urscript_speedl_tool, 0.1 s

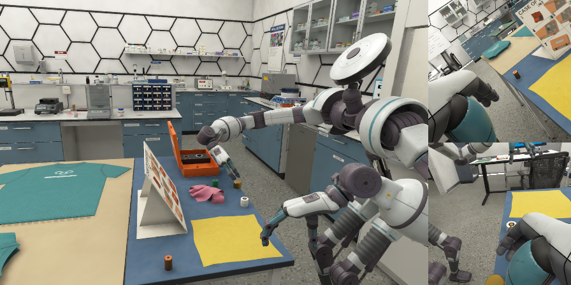R 124 552 1355, 59 80 9, 10 4 -99, 62, tips 21 17 153, 30 99 155, 6 99 155. L 226 475 667, -18 98 0, 98 18 4, 119, tips 22 14 152, 30 -130 154, 6 -130 154. Base. Camera 1445, 1 28 96, 100 -3 0

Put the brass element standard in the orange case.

speedl(in_tool([0.015, 0.001, 0.009, 0.14, 0.02, -0.30]), a=5) # right
rq_move(123) # right
set_thumb([0.000, 0.000, 0.000]) # right
set_index([0.000, 0.000, 0.000]) # right
set_middle([0.000, 0.000, 0.000]) # right
speedl(in_tool([0.000, 0.000, 0.000, 0.00, 0.00, 0.00]), a=5) # left
rq_move(0) # left
set_thumb([0.000, 0.000, 0.000]) # left
set_index([0.000, 0.000, 0.000]) # left
set_middle([0.000, 0.000, 0.000]) # left
set_base([0.000, 0.000, 0.00])
